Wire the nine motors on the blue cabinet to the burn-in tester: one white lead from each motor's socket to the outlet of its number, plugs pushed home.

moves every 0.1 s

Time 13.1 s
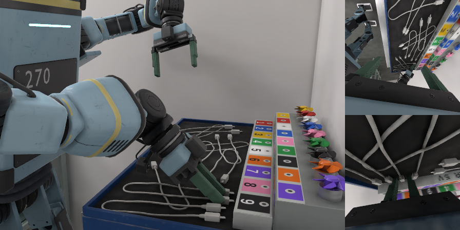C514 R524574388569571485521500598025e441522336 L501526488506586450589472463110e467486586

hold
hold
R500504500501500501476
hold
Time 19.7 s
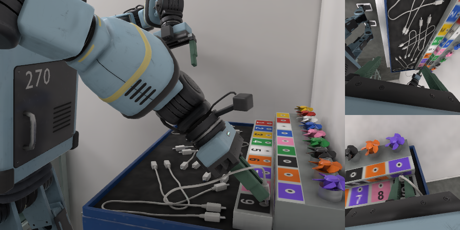C514 R540563372567571479471499404011e449488342 L501525488507586450589472463110e467487586

hold
hold
hold
R500502500
hold
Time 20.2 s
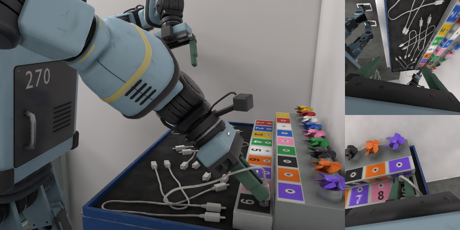C514 R540563372567571479471499404011e449489342 L501526488506586450589472463110e467487586

hold
hold
R500499500
R500496500
R500495500
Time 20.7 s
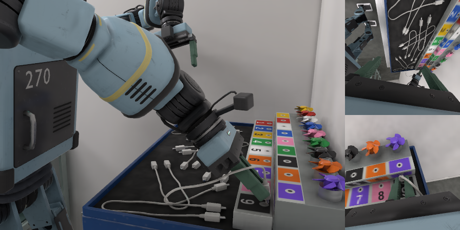C514 R540562372567571479471499404011e449488342 L501526488506586450589472463110e467487586

R500496500
hold
hold
hold
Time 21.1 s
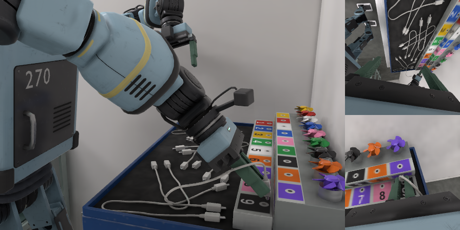C514 R540561372567571479471499404011e449487342 L501526488506586450589472463110e467487586

R501503500500501500500
R501505500501501500500
R501507500
R500509500
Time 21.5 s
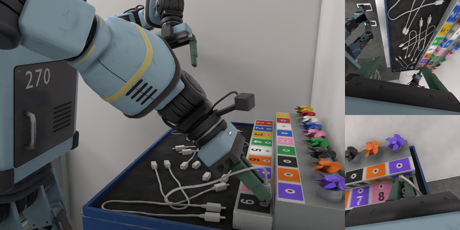C514 R540563372567571479470500405011e449489342 L501526488506586450589472463110e467487586

R500509500
R500509500500500501500
hold
R500509500
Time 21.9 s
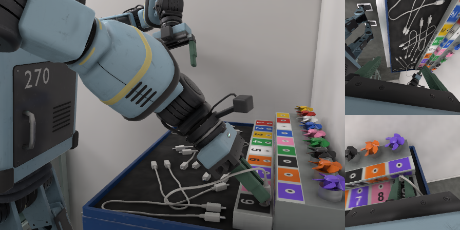C514 R540563372568570478469500405011e450489342 L501526488506586450589472463110e467487586

hold
hold
R500504500
R500500500
R500496500
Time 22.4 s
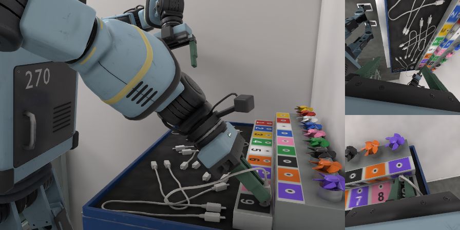C514 R540563372567571478469500405011e450489342 L501526488506586450589472463110e467487586

R500492500
hold
hold
R500501500
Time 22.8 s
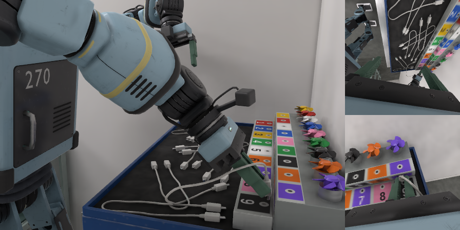C514 R540561372567571479470500405011e449488342 L501526488506586450589472463110e467487586

hold
hold
hold
hold
R500500500e500496502
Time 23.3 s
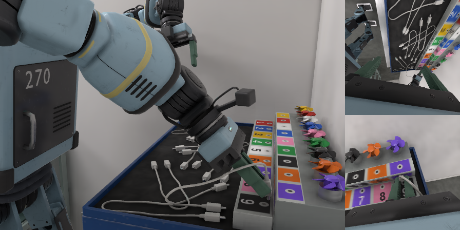C514 R540561372567571479470500405011e449488342 L501526488506586450589472463110e467487586

hold
hold
R499502500
hold
hold
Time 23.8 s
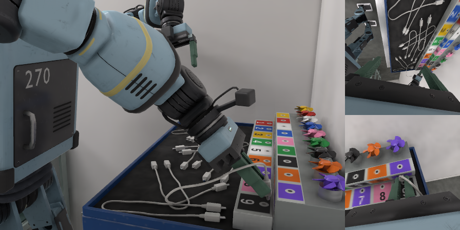C514 R540561372567571479470500405011e449487342 L501526488506586450589472463110e467487586

R501502500
R502505499
R501508500
R500509500
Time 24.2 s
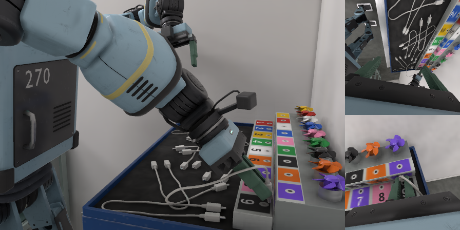C514 R541563372567571479470500405011e450488343 L501526488506586450589472463110e467487586

R500508500
R500509500
hold
hold
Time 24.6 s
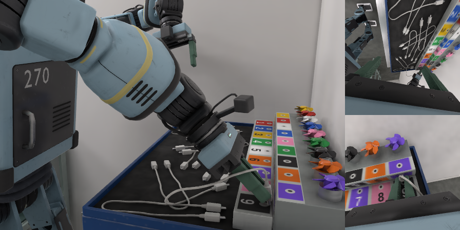C514 R541563372568570478470500405011e450489343 L501526488506586450589472463110e467486586

hold
R500509499
R500508499
R500504499
R500499499
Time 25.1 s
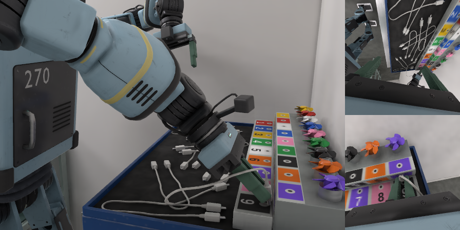C514 R541563372568570478470500405011e450489343 L501526488506586450589472463110e467487586

R500495500
R500492500
R500493500
hold
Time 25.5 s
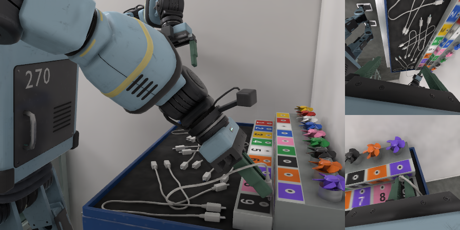C514 R541561372567571479470500405011e449487342 L501526488506586450589472463110e467487586

hold
hold
R499501500500500502500
R498501500501500505500e500502500
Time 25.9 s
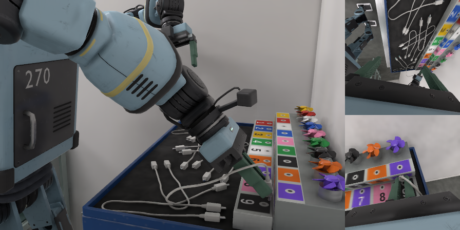C514 R541561372567571479470500405011e449487343 L501526488506586450589472463110e467487586

R498501501502500507500
R498502501503500507500e500503499
R498502501502500506500
R498501500501500505500
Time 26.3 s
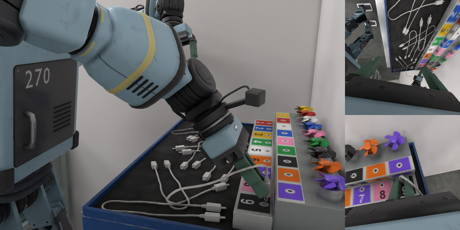C514 R539562373559579481470500405011e449488342 L501526488506586450589472463110e467487586

R499499501
hold
hold
hold
hold
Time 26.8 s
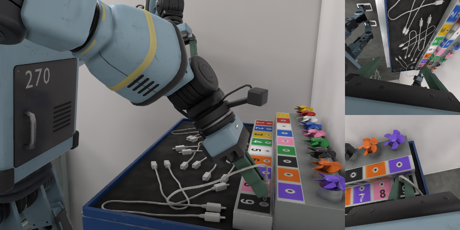C514 R539561373557580482470500405011e450487343 L501526488506586450589472463110e467487586

hold
R499501500501500501500
R499503500
R500506499
R500508499
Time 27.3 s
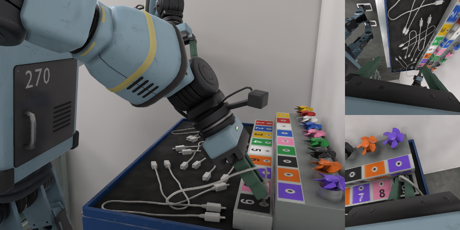C514 R539563373556581483470500405011e450488343 L501526488506586450589472463110e467487586

R500508500
R499510500
R499511499
R499512499
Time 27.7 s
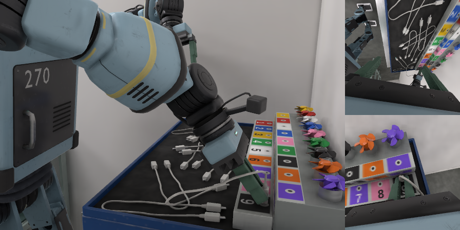C514 R539565373558580482470501405011e450490343 L501526488506586450589472463110e467486586

R499511499
hold
R499508499
hold
R499507499
R499504499
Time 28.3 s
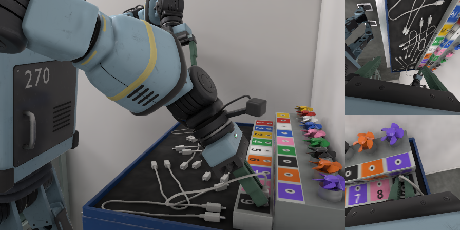C514 R539565373558580482470501405011e450490343 L501526488506586450589472463110e467487586

R499500499
R499499499
hold
hold
